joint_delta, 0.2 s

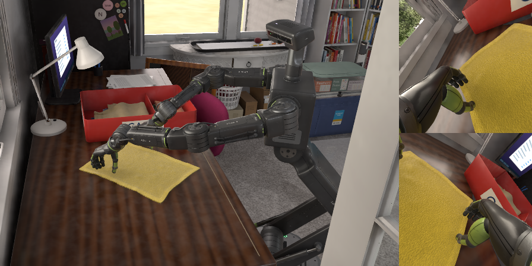R joints 88 -1 -110 59 59 -68 92, 628 16 38, 2 -1 -100, 95 -31 2, 50, tips 15 14 124, 21 79 125, 4 80 125, -12 80 122, -28 82 109. L joints 79 25 -86 36 95 -43 -16, 717 240 38, 2 -1 -100, -92 38 -3, 50, tips 15 -14 125, 21 -79 125, 4 -79 125, -13 -80 122, -28 -82 109. Torso joints 350. Base. Camera 113 1609 956, 15 -88 -45, -98 -19 5

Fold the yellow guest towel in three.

R500500499500500501501499t500500500i500500500r500500500l500500500 L500500499500499501501501t500501500i500500500m500500500r500500500l500500500 B500500500
